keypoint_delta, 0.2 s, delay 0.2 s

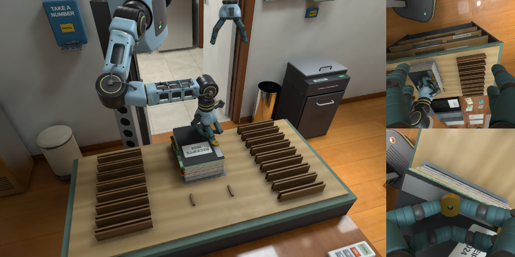R 39 667 742, 0 100 1, 65 0 -76, 18, tips 19 -17 108, 19 17 108, -19 5 104, -19 -5 104. L 140 396 1024, 1 97 -23, 100 0 7, 112, tips 19 66 131, 19 -66 131, -19 -66 131, -19 66 131. Base. Camera 768, -1 65 76, 100 2 0

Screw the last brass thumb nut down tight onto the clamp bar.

R497499507518501492482501507t500515489i500478480m500487488r500513488 L501500501 B500500500
